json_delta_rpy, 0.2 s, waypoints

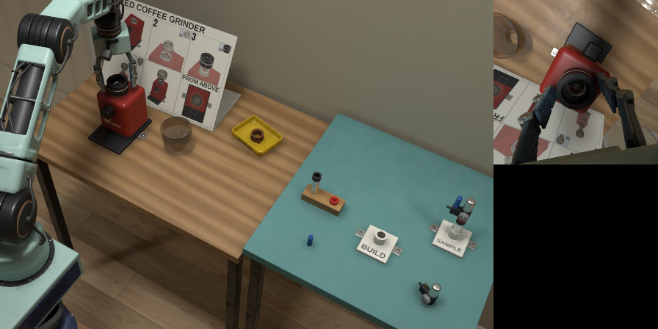R 637 213 964, 0 0 -100, -71 70 0, 72. Base. Camera -372 -720 2177, 58 29 -76, 49 -87 4

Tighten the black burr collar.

{"arm": {"position": {"x": 0.0, "y": 0.0, "z": -1.0}, "rotation": {"roll": 0.0, "pitch": 0.0, "yaw": 27.0}}, "base": {"forward": 0.0, "left": 0.1, "turn_left": 0.0}}
